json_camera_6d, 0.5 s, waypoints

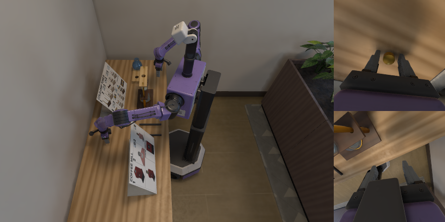R -64 -333 1722, -4 60 80, 25 -77 59, 71. L -458 213 1539, -4 60 80, -23 -78 58, 50. Base. Camera 2109, 4 -60 -80
{"right": {"position": [-0.064, -0.333, 1.722], "rotation": [-0.969, -0.218, 0.120, 0.246, -0.771, 0.588], "gripper": 0.071}, "left": {"position": [-0.458, 0.213, 1.539], "rotation": [-0.973, 0.159, -0.167, -0.228, -0.781, 0.582], "gripper": 0.050}, "base": [0.000, 0.000, 0.000]}

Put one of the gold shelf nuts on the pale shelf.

{"right": {"position": [-0.066, -0.335, 1.723], "rotation": [-0.966, -0.224, 0.125, 0.255, -0.769, 0.587], "gripper": 0.071}, "left": {"position": [-0.457, 0.211, 1.536], "rotation": [-0.973, 0.160, -0.167, -0.228, -0.781, 0.582], "gripper": 0.018}, "base": [0.000, 0.000, 0.000]}
